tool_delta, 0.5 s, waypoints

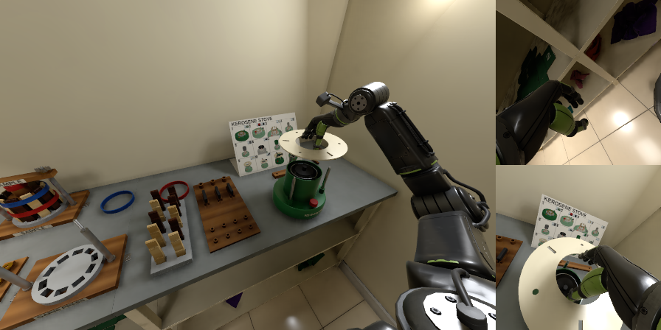R 227 279 535, -22 98 4, -10 -7 99, 85, tips 12 5 127, 20 104 125, 4 107 126, -13 105 122, -28 104 102. L -376 927 -26, -14 97 -19, 32 -14 -94, 30, tips 15 -24 124, 23 -69 125, 6 -69 125, -10 -40 66, -21 -39 59. Base. Head -22 35. Camera 1439, 0 57 82, 100 0 0

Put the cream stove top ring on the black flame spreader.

R487495566500500500511t512453479i500503499m503517494r490531483l500500500 L499500501500500500501t500500500i500500500m500500500r500500500l500500500 B500500500
